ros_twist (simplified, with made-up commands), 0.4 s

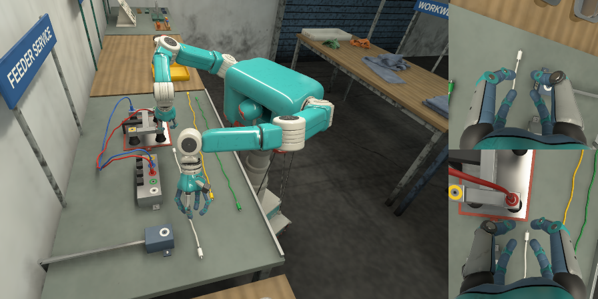R 460 -188 136, -18 -35 -92, -46 86 -24, 37, tips 0 -25 123, 25 0 123, 0 25 123, -25 0 123. L 642 258 140, 21 34 -92, 77 52 37, 37, tips 0 25 123, 25 0 123, 0 -25 123, -26 0 123. Base. Camera 926 654 782, -54 -55 -63, -75 66 7

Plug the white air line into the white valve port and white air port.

right_twist: {linear: {x: 0.002, y: 0.099, z: -0.133}, angular: {x: -0.58, y: 0.15, z: -0.12}}
right_gripper: {position: 0.038}
right_thumb: {thumb_x: 0.000, thumb_y: 0.000, thumb_z: 0.000}
right_index: {index_x: 0.000, index_y: 0.000, index_z: 0.000}
right_middle: {middle_x: 0.000, middle_y: 0.000, middle_z: 0.000}
right_ring: {ring_x: 0.000, ring_y: 0.000, ring_z: 0.000}
left_twist: {linear: {x: 0.032, y: 0.111, z: -0.121}, angular: {x: 0.66, y: 0.06, z: -0.29}}
left_gripper: {position: 0.037}
left_thumb: {thumb_x: 0.000, thumb_y: 0.000, thumb_z: 0.000}
left_index: {index_x: 0.000, index_y: 0.000, index_z: 0.000}
left_middle: {middle_x: 0.000, middle_y: 0.000, middle_z: 0.000}
left_ring: {ring_x: 0.000, ring_y: 0.000, ring_z: 0.000}
cmd_vel: {linear: {x: 0.000, y: 0.000}, angular: {z: 0.000}}
